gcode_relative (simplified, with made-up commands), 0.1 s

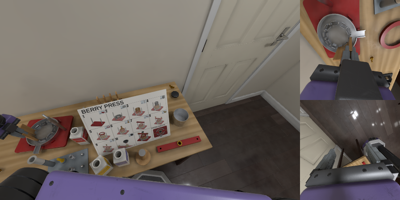R 450 -670 354, 0 0 -100, -100 6 0, 94. L 270 664 134, 0 0 -100, -100 7 0, 8. Base. Head 6 54. Camera 122 7 722, 58 6 -81, 10 -100 0

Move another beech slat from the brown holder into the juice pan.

T2 G91 G1 X-0.1 Y-0.1 Z-2.4 A0.0 B0.0 C0.0 S0.0
